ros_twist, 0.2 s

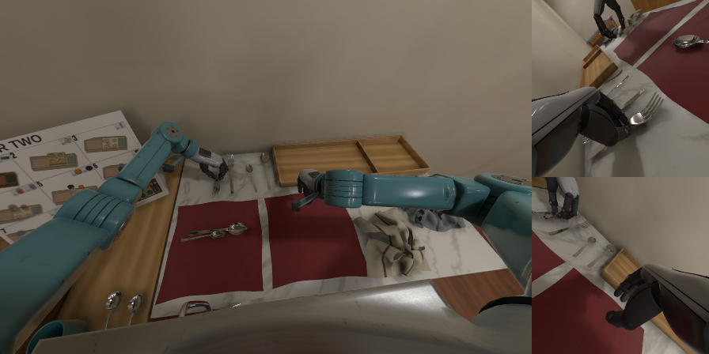R 401 -165 928, 0 0 -100, 100 -1 0, 30, tips 15 24 124, 21 69 126, 4 69 125. L 563 125 865, 0 0 -100, -1 100 0, 5, tips 15 -39 123, 21 -58 124, 4 -59 125. Base. Camera 127 -9 1403, 60 -8 -79, -13 -99 0

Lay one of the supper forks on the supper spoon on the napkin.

right_twist: {linear: {x: 0.000, y: 0.000, z: 0.000}, angular: {x: 0.00, y: 0.00, z: 0.00}}
right_gripper: {position: 0.030}
right_thumb: {thumb_x: 0.000, thumb_y: 0.000, thumb_z: 0.000}
right_index: {index_x: 0.000, index_y: 0.000, index_z: 0.000}
right_middle: {middle_x: 0.000, middle_y: 0.000, middle_z: 0.000}
left_twist: {linear: {x: -0.010, y: -0.005, z: 0.027}, angular: {x: 0.00, y: 0.00, z: 0.00}}
left_gripper: {position: 0.000}
left_thumb: {thumb_x: 0.000, thumb_y: 0.000, thumb_z: 0.000}
left_index: {index_x: 0.000, index_y: 0.000, index_z: 0.000}
left_middle: {middle_x: 0.000, middle_y: 0.000, middle_z: 0.000}
cmd_vel: {linear: {x: 0.000, y: 0.000}, angular: {z: 0.00}}
